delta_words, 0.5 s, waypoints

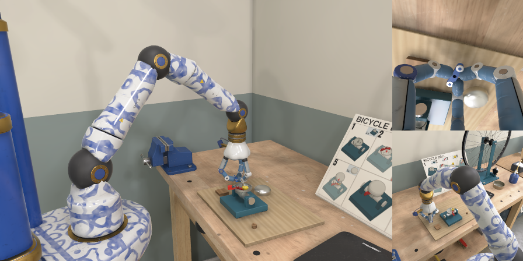R 125 488 1063, 0 100 0, 100 0 9, 10, tips 0 -16 132, 9 6 132, -11 7 132. Base. Camera 527, -1 27 96, 100 4 0

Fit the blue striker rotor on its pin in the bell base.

R up 24 near 9 close 4t500502499i499497499m500499499 B500500500
